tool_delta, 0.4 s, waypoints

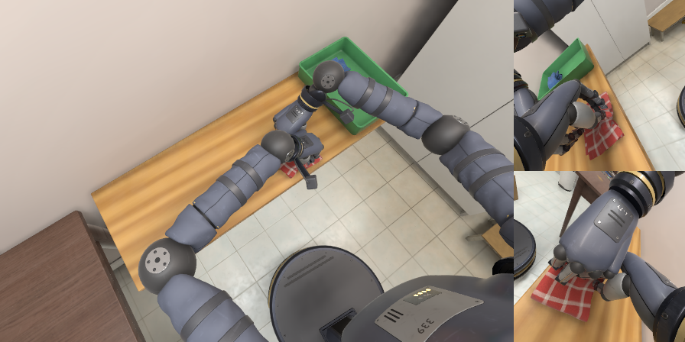R 89 696 349, 0 100 0, -82 0 -57, 0, tips 17 43 122, 24 58 125, 7 57 124, -10 43 56, -22 42 51. L 134 697 286, 0 100 0, -82 0 -58, 0, tips 15 -43 123, 24 -52 125, 7 -53 125, -10 -43 56, -22 -42 51. Base. Camera 751, -1 94 34, 100 1 0

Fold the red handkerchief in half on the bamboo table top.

R500524517500499500500t502519491i497487494m499489494r500500501l501499500 L500524517500500500500t501490496i498505498m499506497r500500500l501501500 B500500500
